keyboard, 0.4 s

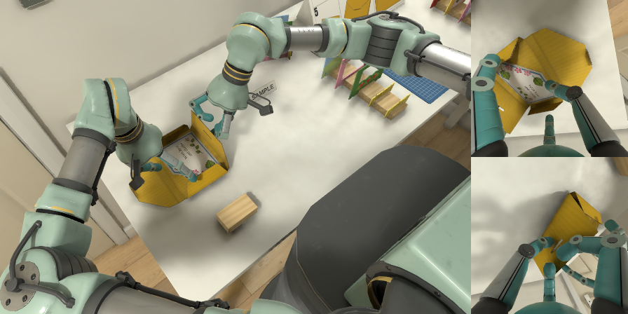R -56 640 481, -35 90 -26, -72 -43 -55, 10, tips 0 0 147, 17 10 108, -17 10 108. L -176 644 392, 14 98 10, -78 17 -60, 101, tips 0 0 146, 76 -44 144, -76 -44 144. Base. Camera 1496, -1 84 54, 100 1 0

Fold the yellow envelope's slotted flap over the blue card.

L> f17
